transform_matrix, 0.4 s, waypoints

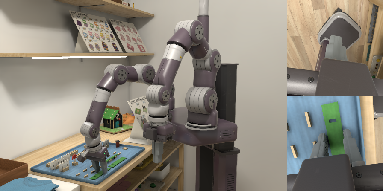R 416 -86 21, -25 -24 -94, -70 71 0, 31. L 300 301 193, 0 0 -100, 48 -88 0, 0. Base. Camera 685 1183 550, -35 -93 -14, -93 36 -1
right matrix: -0.669 -0.701 -0.248 0.416 -0.659 0.713 -0.240 -0.086 0.345 0.002 -0.939 0.021; gripper: 0.031
left matrix: 0.876 0.483 0.002 0.300 0.483 -0.876 -0.004 0.301 0.000 0.004 -1.000 0.193; gripper: 0.000
base: 0.000 0.000 0.000

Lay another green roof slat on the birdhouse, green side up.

right matrix: -0.668 -0.701 -0.249 0.416 -0.659 0.713 -0.240 -0.085 0.346 0.004 -0.938 0.025; gripper: 0.000
left matrix: 0.876 0.483 0.002 0.300 0.483 -0.876 -0.004 0.301 -0.001 0.004 -1.000 0.193
